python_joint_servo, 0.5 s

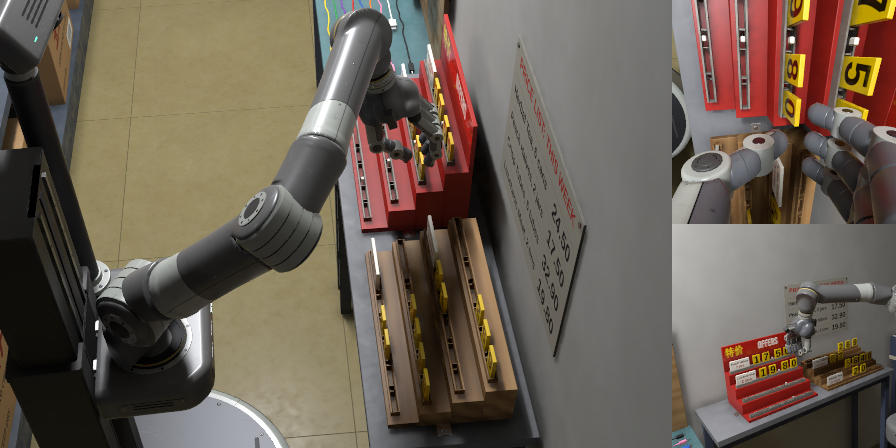R joints 34 45 102 96 -96 107 36, 559 231 191, 32 -2 -95, 95 -4 32, 15, tips 0 -8 174, 30 31 178, 0 30 179, -30 31 178. Torso joints 550. Camera 291 -1091 1448, 7 68 -73, 99 -12 -2
arm.servo_j([0.598, 0.788, 1.784, 1.675, -1.668, 1.869, 0.636])
arm.gripper.move(0.015)
arm.move_thumb(0.000, -0.008, 0.174)
arm.move_index(0.030, 0.031, 0.178)
arm.move_middle(0.000, 0.030, 0.179)
arm.move_ring(-0.030, 0.031, 0.178)
torso.move(0.550)

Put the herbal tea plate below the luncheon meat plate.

arm.servo_j([0.928, 0.900, 1.993, 2.022, -1.667, 1.811, 0.731])
arm.gripper.move(0.016)
arm.move_middle(0.000, 0.031, 0.179)
